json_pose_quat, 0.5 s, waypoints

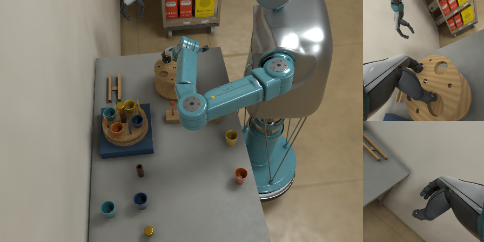R 673 -255 137, -1 0 -100, 95 32 -1, 44, tips 15 17 125, 21 76 126, 5 76 125. L 448 33 114, 2 1 -100, -70 71 -1, 71, tips 15 -5 125, 21 -89 126, 5 -92 126. Base. Camera 273 1056 1170, 9 -58 -81, -99 -12 -2
{"right": {"position": [0.673, -0.255, 0.137], "rotation": [0.002, -0.585, -0.811, 0.002], "gripper": 0.044, "thumb": [0.015, 0.017, 0.125], "index": [0.021, 0.076, 0.126], "middle": [0.005, 0.076, 0.125]}, "left": {"position": [0.448, 0.033, 0.114], "rotation": [0.009, -0.378, 0.926, 0.000], "gripper": 0.071, "thumb": [0.015, -0.005, 0.125], "index": [0.021, -0.089, 0.126], "middle": [0.005, -0.092, 0.126]}, "base": [0.000, 0.000, 0.000]}

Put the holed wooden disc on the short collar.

{"right": {"gripper": 0.045, "middle": [0.005, 0.076, 0.126]}, "left": {"position": [0.448, 0.034, 0.073], "gripper": 0.056, "thumb": [0.016, -0.021, 0.125], "index": [0.021, -0.079, 0.126], "middle": [0.003, -0.086, 0.125]}}
